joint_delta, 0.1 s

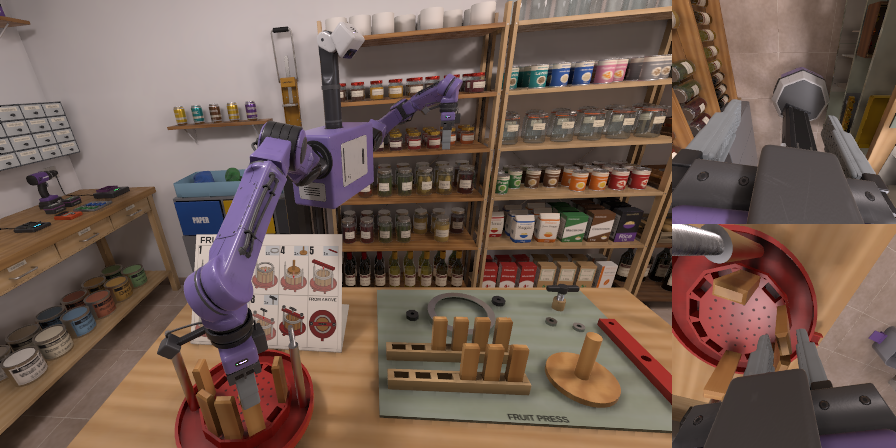R joints 134 49 -52 59 36 -70 -113, 298 -772 165, 1 0 -100, 85 -52 1, 29. L joints 159 75 49 121 -15 -132 104, 375 320 382, 0 0 -100, 22 -97 0, 94. Torso joints 835. Base. Camera 642 -1009 625, -48 78 -40, 87 49 -7

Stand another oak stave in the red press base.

R495448515515511482584500 L497499500497498502497500 B500500500
